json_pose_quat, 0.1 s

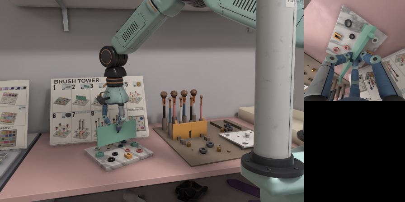R 448 425 110, -1 1 -100, 90 43 0, 0, tips 0 -11 146, 7 5 144, -3 4 145. Base. Camera -365 461 369, 96 -20 -20, -21 -98 -2
{"arm": {"position": [0.448, 0.425, 0.110], "rotation": [0.004, -0.535, -0.845, -0.001], "gripper": 0.000, "thumb": [0.000, -0.011, 0.146], "index": [0.007, 0.005, 0.144], "middle": [-0.003, 0.004, 0.145]}, "base": [0.000, 0.000, 0.000]}

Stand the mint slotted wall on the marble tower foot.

{"arm": {"position": [0.451, 0.426, 0.099], "rotation": [0.012, -0.539, -0.842, 0.003], "gripper": 0.025, "thumb": [0.000, 0.014, 0.130], "index": [-0.019, -0.011, 0.121], "middle": [0.022, -0.013, 0.120]}}
